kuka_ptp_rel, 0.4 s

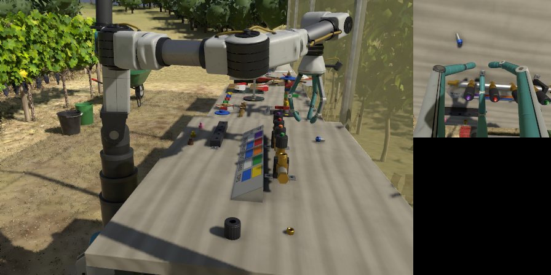R joints 92 44 -75 74 -96 102 -13, 632 -249 108, 0 0 -100, -74 -68 0, 37, tips 0 -25 199, 22 12 200, -21 12 200. Torso joints 301. Base. Camera 81 -1193 387, 21 93 -31, 98 -22 0

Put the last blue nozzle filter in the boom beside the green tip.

PTP_REL {A1 -0.12, A2 -1.29, A3 -0.49, A4 -1.76, A5 -0.36, A6 -0.86, A7 -14.50}
GRIP(37.1)
